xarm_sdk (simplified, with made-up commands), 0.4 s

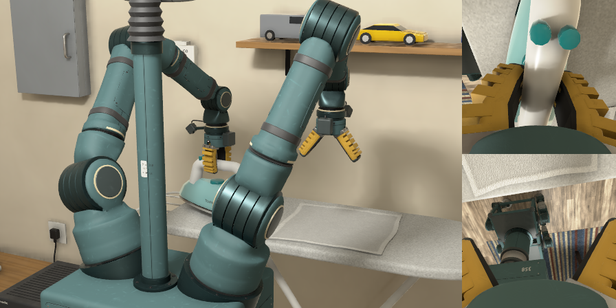R 473 -213 1113, 0 0 -100, 0 -100 0, 87. L 587 149 1022, -1 0 -100, 97 -25 -1, 25. Camera -1028 -663 1521, 87 42 -25, 43 -90 -1
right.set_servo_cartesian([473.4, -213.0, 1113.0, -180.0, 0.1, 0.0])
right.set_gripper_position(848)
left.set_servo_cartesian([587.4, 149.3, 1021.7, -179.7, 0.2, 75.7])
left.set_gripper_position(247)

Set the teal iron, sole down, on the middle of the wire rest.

right.set_servo_cartesian([472.6, -212.9, 1113.3, -180.0, 0.0, 0.0])
left.set_servo_cartesian([595.8, 191.9, 1046.4, -179.7, -0.2, 60.5])
left.set_gripper_position(12)
